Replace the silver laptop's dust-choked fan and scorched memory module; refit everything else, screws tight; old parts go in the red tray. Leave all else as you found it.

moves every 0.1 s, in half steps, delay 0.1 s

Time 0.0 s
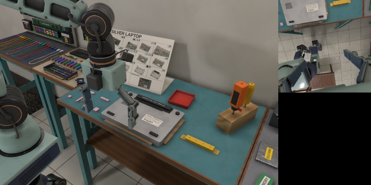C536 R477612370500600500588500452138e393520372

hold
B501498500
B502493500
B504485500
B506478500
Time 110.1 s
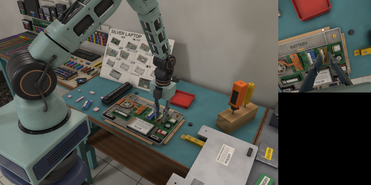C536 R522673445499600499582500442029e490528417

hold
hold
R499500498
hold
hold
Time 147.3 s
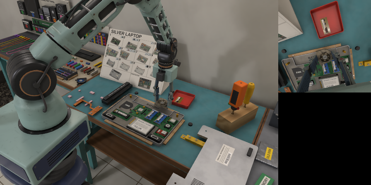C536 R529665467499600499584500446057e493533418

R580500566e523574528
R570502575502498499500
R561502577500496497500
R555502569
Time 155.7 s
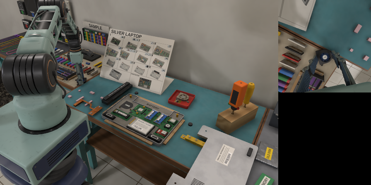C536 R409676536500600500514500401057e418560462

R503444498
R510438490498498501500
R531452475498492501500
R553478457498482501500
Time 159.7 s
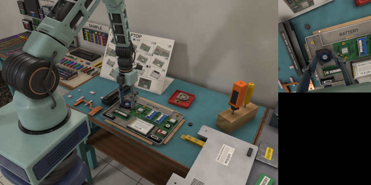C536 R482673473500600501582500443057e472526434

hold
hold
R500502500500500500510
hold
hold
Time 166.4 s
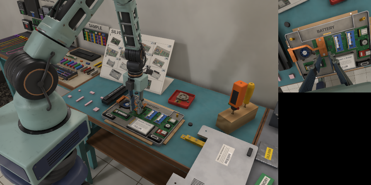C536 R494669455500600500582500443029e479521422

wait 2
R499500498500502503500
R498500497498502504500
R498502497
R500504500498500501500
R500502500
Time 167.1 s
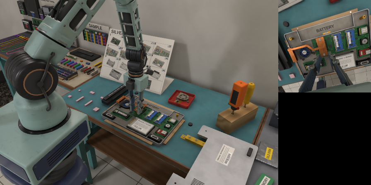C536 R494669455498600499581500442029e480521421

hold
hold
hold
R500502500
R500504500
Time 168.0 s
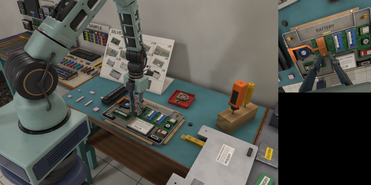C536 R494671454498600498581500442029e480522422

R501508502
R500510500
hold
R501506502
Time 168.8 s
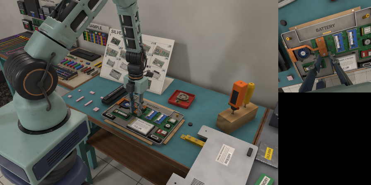C536 R494673455498600498582500442029e481523423

R500504500
R500500500
hold
hold
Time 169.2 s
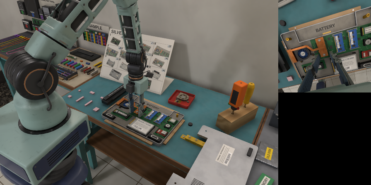C536 R494673455499600498581500442040e481524424

hold
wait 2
R500500500500500500460
hold
hold
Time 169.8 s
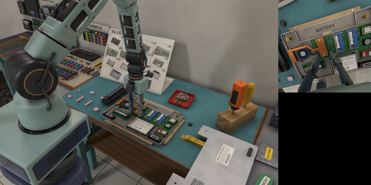C536 R494673455498600498581500442038e481523423

hold
hold
hold
hold
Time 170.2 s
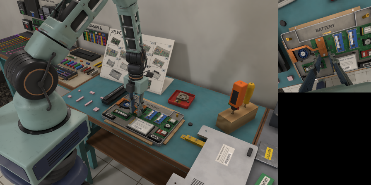C536 R494673455498600498581500442029e481523423

hold
R500496500
R500492500
R500490500
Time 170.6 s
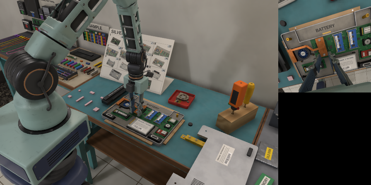C536 R494673455498600498581500442029e481523423

R500488500
hold
hold
R499500498
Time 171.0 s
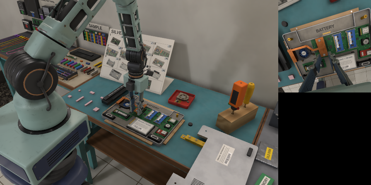C536 R494671455499600498581500442029e480522423

hold
hold
hold
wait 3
R501500502501502502500
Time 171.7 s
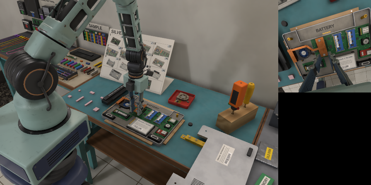C536 R494671455499600498581500442029e480522423

R501500502501506502500
hold
hold
hold
R500498500
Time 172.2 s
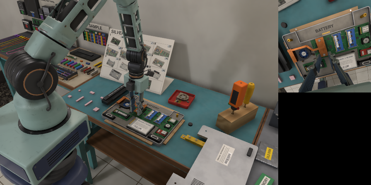C536 R494671455498600498580501440029e481522422

hold
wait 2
R500502500
R500504500
R500504500
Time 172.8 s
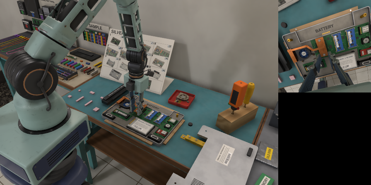C536 R494671455498600498580501440029e481522422

R500504500
hold
hold
R500500500
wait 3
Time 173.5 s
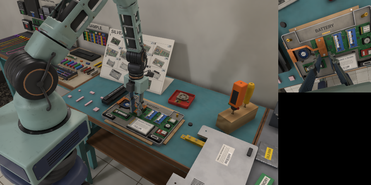C536 R494672455498600498580501440029e481523423

hold
R500500500498498501500
R500500500497496502500
R501500502
R501502502500498503500
R500504500
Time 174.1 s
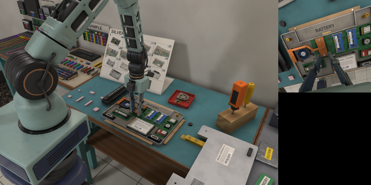C536 R494672455497600497581500441029e481524423

R500506500
hold
hold
hold
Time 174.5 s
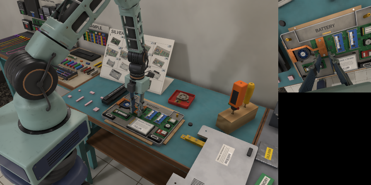C536 R494673455496600497581501441029e482524423

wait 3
R500502500498500501511
hold
R500500500
hold
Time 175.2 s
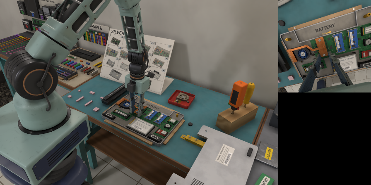C536 R494673455496600496581501441031e482525423

hold
hold
R502482499
R508464497502500499534
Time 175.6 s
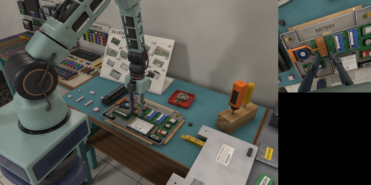C536 R494673455496600496581501441040e482525423

R532456489502504496500
R560458481505506494500
R581456476507508493500
R588454471507510493500
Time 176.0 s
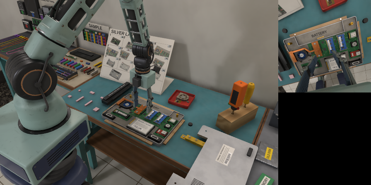C536 R501664453499600499580500440063e482519416

R595450471509510491500
R595452471509510491500
R592452470509510491500
R594452469507510490500
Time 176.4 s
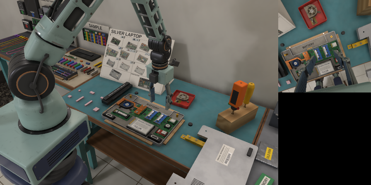C536 R523653445505600505574500433074e484514404

R592452470507510490500e511492450
R592452473509510491500e512496452
R592452470509510491500
R595452471507510490500
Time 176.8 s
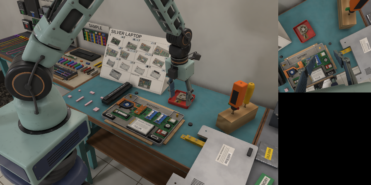C536 R543642439512599511569499428074e486512393

R595452471507510490500
R595452471509510491500
R594452469509510491500
R592452470509510489500
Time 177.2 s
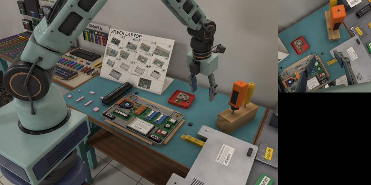C536 R564631433520597515563500423074e489513386

R590454477509510489500
R583460489506508491500
R577466504504506495500
R567472518
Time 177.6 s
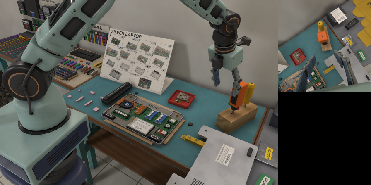C536 R583621429527594519558500419074e493516381

R551480522
R530488518
R513494511500500497500
hold
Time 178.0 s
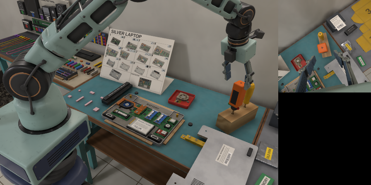C536 R592617433527594519558500418074e498522384

R500500500
hold
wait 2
R505516504
R510536510500498500500
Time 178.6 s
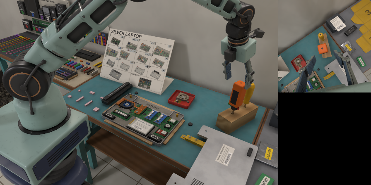C536 R592617433528594520558500418074e498522385

R513564515
R513584515
R511598515
R509594513
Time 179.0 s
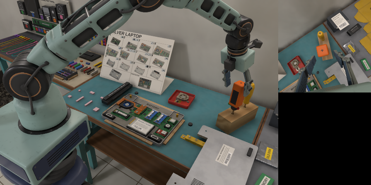C536 R595630435527594520558500419074e503530387

R510582510e527552507
R511566509
R510546507
R509530506
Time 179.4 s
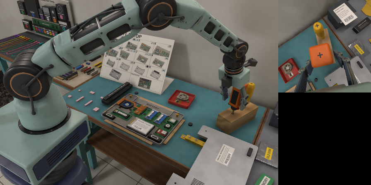C536 R597648438527594520558500419074e509541389

R511514495
R513504483
R513500481
R511498485
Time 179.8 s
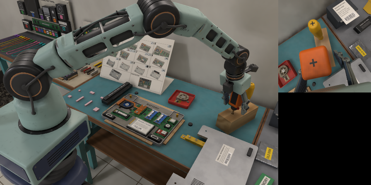C536 R600652437528594520558500419074e511545390

R507500490
R506500491
hold
hold
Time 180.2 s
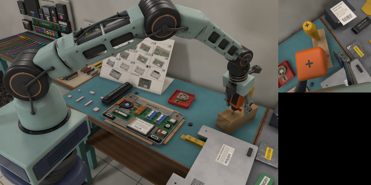C536 R602652435528594520558500419074e512546388

hold
hold
R498500501
hold
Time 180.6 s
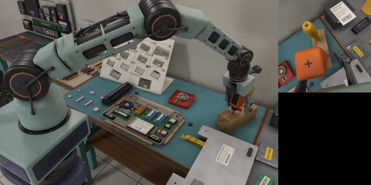C536 R601652435528594520558500419074e512546388

hold
hold
R497488507
R494476512500500500486
R492462516
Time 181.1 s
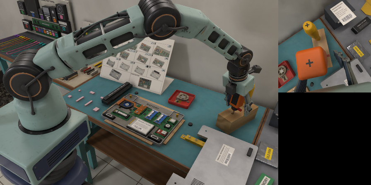C536 R601651435528594520558500419074e511545388

R493456515
R495462511
R497476507
R501488504
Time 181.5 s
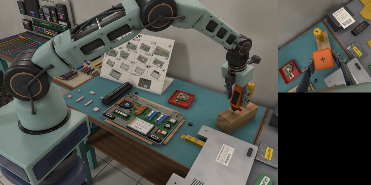C536 R600644438528594520558500419060e509540390

hold
R500500500
hold
hold
hold
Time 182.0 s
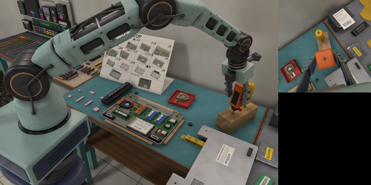C536 R600641439528594520558500419060e509540390

hold
R503506500500502500500
R506510498
R506510498500502500500
R506508498500504500500
hold
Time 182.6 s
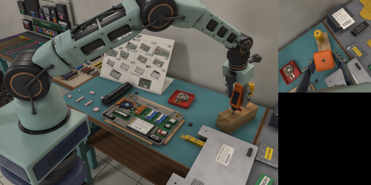C536 R601643438528594520557500418060e509541390

hold
hold
R500500500500500500460
R500500500500500500460
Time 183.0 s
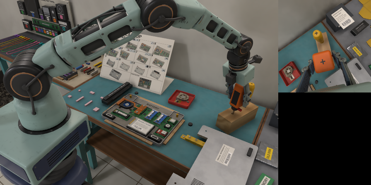C536 R601643438528594519556500417060e509542391

R500500500500500500460
R500500500500500500460
R500500500500500500490
R500500500500500500490
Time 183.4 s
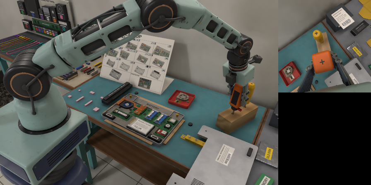C536 R601643438528594519556500417041e509542391

R500500500500500500490
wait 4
R500480500
R500456500
R502426499
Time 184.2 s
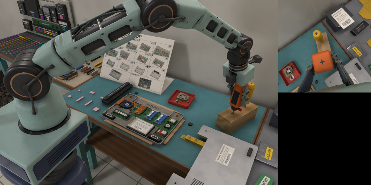C536 R601643438528594519556500417041e509541391

R500408500
R491416504
R476438508500498500500
R449468518500494500500
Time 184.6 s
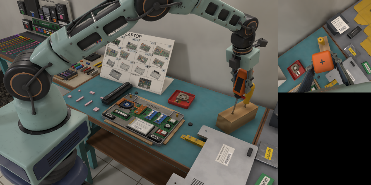C536 R600626439528594519556500417041e505533390

R422492525501490502500
R405504529501490502500
R401506530500490500500
R399506531500490500500
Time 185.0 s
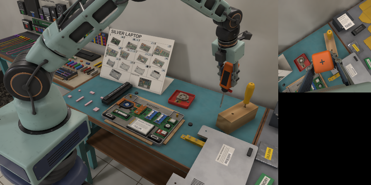C536 R585623443527594521561500421041e497521389

R399506531500488503500e462460498
R397506532500488503500
R399508531501490502500
R397508532501490502500
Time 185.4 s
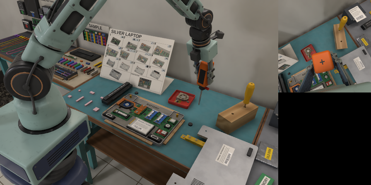C536 R563625450526594523567500426041e487511390

R399506531498488501500
R399506531498488501500
R396508531501488502500
R401508530501490502500
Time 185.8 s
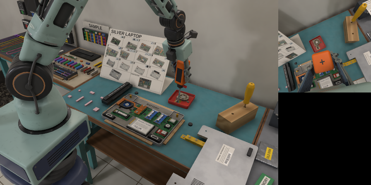C536 R541627457524594525573500432041e477505393

R401506530498490501500
R397508532498488501500
R399508531500490500500
R414516525501490502500
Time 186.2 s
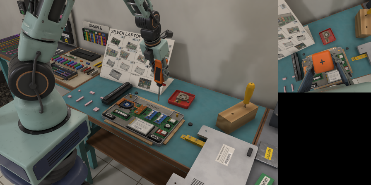C536 R518629464522594527579500438041e467500397

R432522519501492502500
R459528512
R482526506498498501500
R496514501
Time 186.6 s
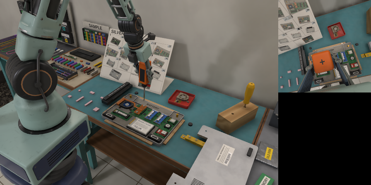C536 R504634468520594529582501442041e462500402

R500504500500500500500
hold
hold
hold
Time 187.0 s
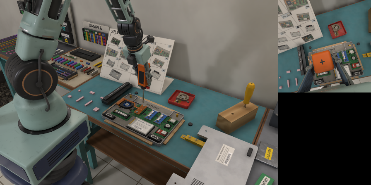C536 R503636469520594529582501443041e463501404

R499508496500500497500
R496518495499500496500
R496524495499500496500
R499518498
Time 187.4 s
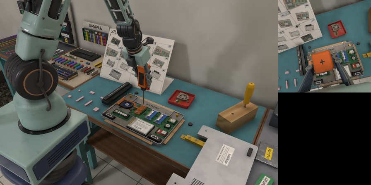C536 R503638468521593529582499443041e462501407

R498514497
R499514498
hold
hold
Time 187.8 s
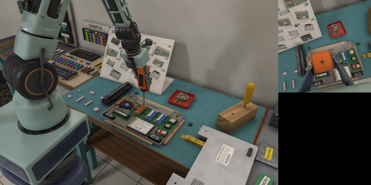C536 R503639468523593529582498443041e461501409

hold
hold
hold
hold
